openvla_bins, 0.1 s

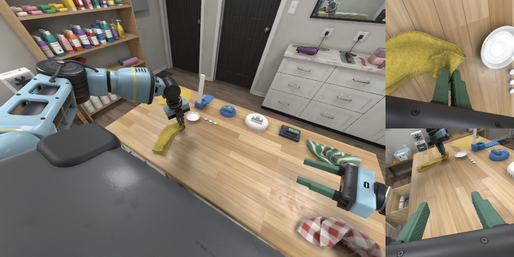R 331 125 396, -70 -23 68, 68 -53 52, 68. L -59 -32 703, 15 61 78, 88 -43 17, 6. Base. Head 32 47. Camera 1392, 0 -68 -73

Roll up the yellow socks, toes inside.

128 128 128 128 128 128 158 125 127 125 132 131 121 8 128 128 128 128 128
